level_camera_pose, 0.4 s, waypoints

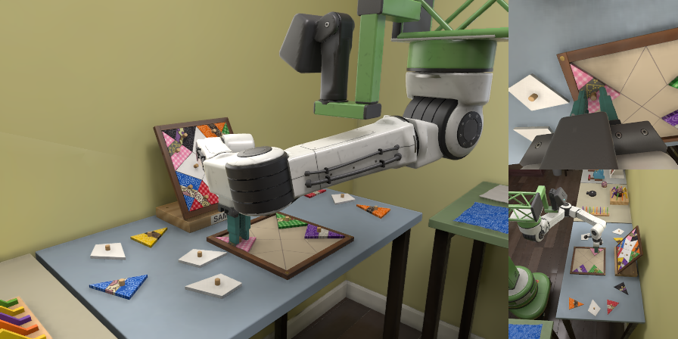R -37 422 920, 0 100 0, 71 0 71, 24. Base. Camera 1290, 0 26 97, 100 0 0
R491606480500600500571500571024 B500500500

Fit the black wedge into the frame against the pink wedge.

R493598485500600500571500571024
